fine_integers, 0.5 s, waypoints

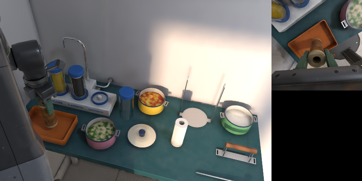R 425 197 934, 0 0 -100, -50 -87 0, 43. Camera -82 -210 1602, 70 13 -70, 21 -98 4
42457,19696,93364,30327,-8135,-43,4329

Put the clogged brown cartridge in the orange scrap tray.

42441,19728,91054,30335,-8133,-39,3336
